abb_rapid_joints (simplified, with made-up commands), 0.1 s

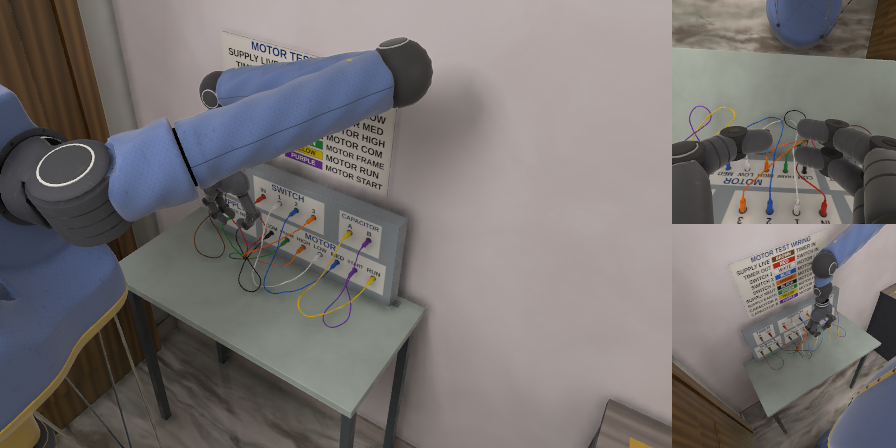R joints 107 43 -115 137 -73 -1 101, 520 -190 313, 1 0 -100, 16 99 0, 23, tips 0 -23 159, 15 22 160, -15 22 160. Torso joints 904. Camera -416 -862 1178, 73 30 -61, 41 -91 3
MoveAbsJ [107.2,42.6,-114.6,137.4,-72.6,-1.4,101.1], v10, fine, tool0;
g_MoveTo 22.6;
Set_thumb [0.0,-23.2,158.8];
Set_index [15.2,21.8,160.1];
Set_middle [-15.2,22.0,160.0];
Set_torso [904.4];

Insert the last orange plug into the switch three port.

MoveAbsJ [107.0,42.4,-114.3,137.7,-72.5,-0.8,101.6], v80, fine, tool0;
Set_thumb [0.0,-23.8,158.8];
Set_index [15.2,21.7,160.5];
Set_middle [-15.2,21.8,160.1];
